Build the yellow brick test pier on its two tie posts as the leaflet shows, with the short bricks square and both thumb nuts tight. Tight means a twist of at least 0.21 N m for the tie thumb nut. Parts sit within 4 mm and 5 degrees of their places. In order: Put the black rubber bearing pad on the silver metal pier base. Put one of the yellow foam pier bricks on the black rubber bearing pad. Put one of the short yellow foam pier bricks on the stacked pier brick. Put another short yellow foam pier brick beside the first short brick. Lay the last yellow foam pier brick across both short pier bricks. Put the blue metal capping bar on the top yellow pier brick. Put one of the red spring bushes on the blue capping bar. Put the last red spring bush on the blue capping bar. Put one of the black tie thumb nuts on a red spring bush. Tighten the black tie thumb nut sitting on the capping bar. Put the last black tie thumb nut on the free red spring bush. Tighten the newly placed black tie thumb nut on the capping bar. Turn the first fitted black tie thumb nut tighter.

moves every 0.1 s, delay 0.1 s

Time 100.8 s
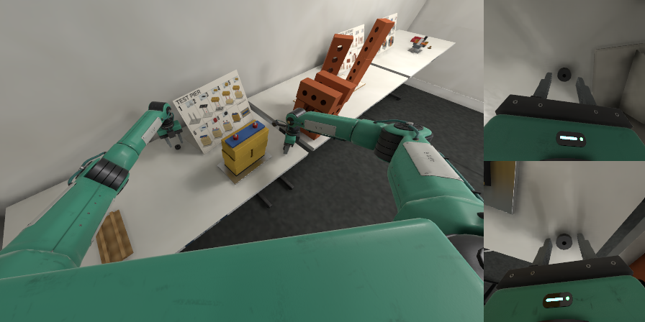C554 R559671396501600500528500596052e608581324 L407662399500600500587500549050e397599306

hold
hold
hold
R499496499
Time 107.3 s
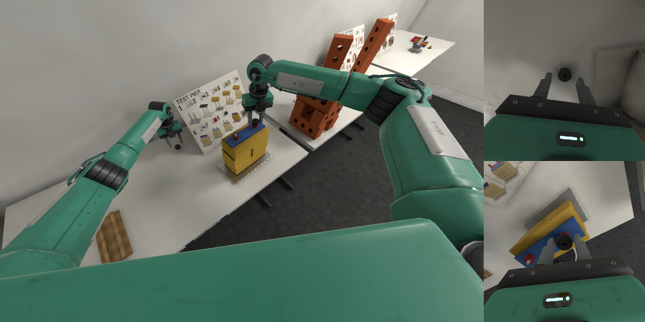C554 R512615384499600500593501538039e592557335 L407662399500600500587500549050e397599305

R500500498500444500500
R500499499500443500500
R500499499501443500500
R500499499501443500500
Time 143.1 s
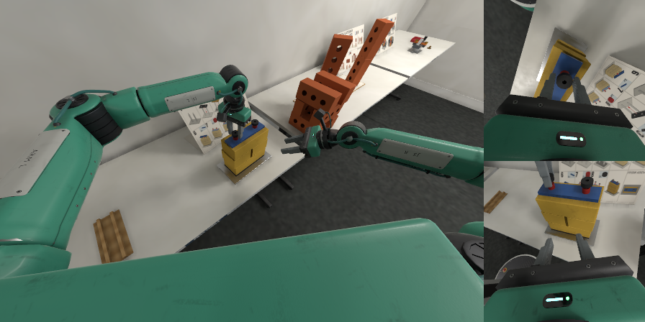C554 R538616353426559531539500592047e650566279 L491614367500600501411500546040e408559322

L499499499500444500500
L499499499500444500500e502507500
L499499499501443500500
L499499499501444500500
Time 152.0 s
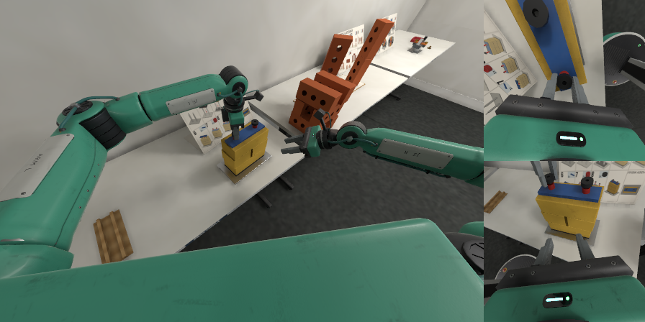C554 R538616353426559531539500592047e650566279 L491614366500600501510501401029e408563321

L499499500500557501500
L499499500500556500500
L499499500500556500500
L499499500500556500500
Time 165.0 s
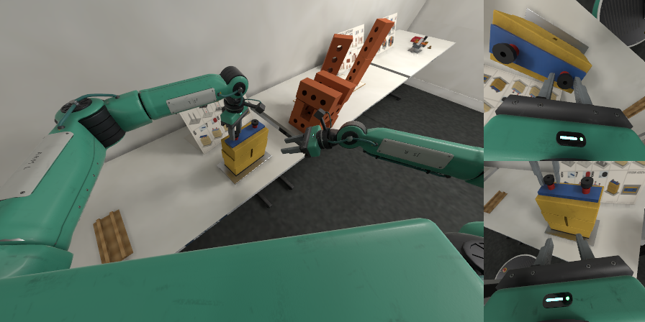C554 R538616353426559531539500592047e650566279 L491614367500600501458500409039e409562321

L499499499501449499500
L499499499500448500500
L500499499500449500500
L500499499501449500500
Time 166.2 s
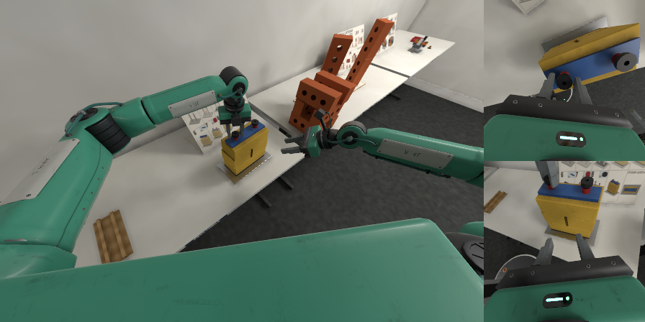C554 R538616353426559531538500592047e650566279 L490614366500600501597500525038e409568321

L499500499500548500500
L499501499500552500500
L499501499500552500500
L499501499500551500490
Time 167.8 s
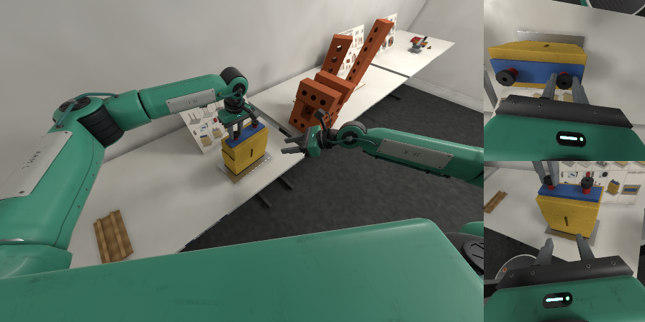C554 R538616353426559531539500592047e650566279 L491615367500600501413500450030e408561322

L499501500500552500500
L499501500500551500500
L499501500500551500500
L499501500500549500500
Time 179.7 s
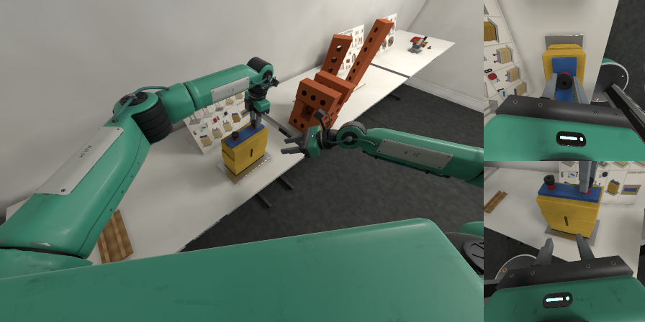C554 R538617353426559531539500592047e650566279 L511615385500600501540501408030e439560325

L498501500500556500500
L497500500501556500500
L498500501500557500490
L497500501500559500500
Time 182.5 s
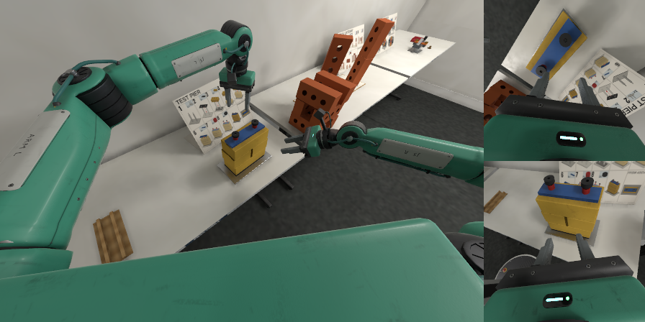C554 R538616353426559531538500592047e650566279 L491590382501600501404500529060e420546324

L480485496499493500500
L489492497
hold
hold
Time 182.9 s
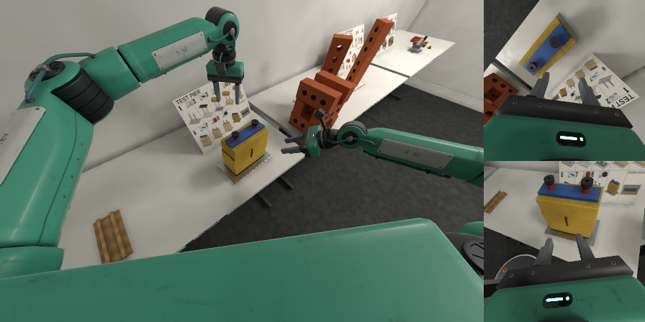C554 R538616353426559531539500592047e650566278 L484585381501600501402501521060e412543322

hold
hold
hold
hold
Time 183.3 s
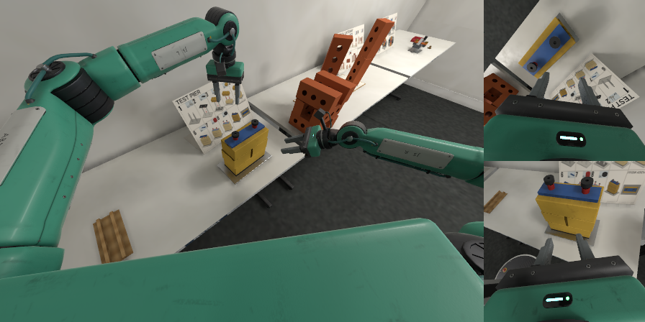C554 R538616353426559531539500592047e650566278 L484585381501600500402500521060e412543322

hold
hold
hold
hold
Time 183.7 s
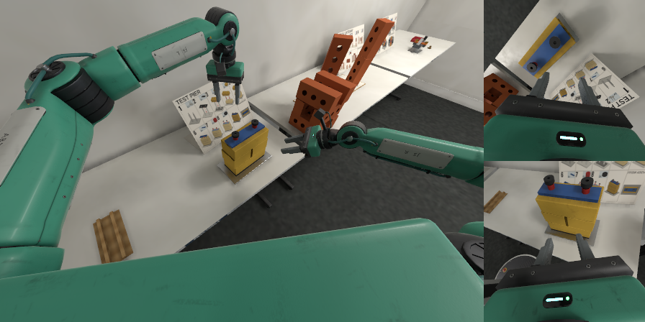C554 R538616353426559531539500592047e650566278 L484585381500600500402500521060e412543322

done
